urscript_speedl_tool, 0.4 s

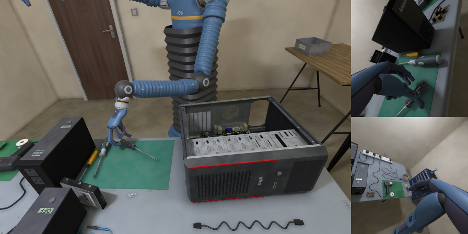R -558 -28 948, 0 100 0, -76 0 -65, 116, tips 15 -27 139, 23 111 142, 6 111 142, -11 111 137. L -301 554 687, 16 98 -7, 60 -4 80, 52, tips 15 -8 144, 24 -75 142, 6 -75 142, -9 -31 71. Camera 598, -5 55 83, 100 9 0

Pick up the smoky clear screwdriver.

speedl(in_tool([0.000, 0.000, 0.000, 0.00, 0.00, 0.00]), a=5) # right
rq_move(0) # right
set_thumb([0.000, 0.000, 0.000]) # right
set_index([0.000, 0.000, 0.000]) # right
set_middle([0.000, 0.000, 0.000]) # right
set_ring([0.000, 0.000, 0.000]) # right
speedl(in_tool([0.006, -0.003, 0.044, 0.01, -0.01, 0.01]), a=5) # left
rq_move(142) # left
set_thumb([0.000, 0.000, 0.000]) # left
set_index([0.000, 0.000, 0.000]) # left
set_middle([0.000, 0.000, 0.000]) # left
set_ring([0.000, 0.000, 0.000]) # left
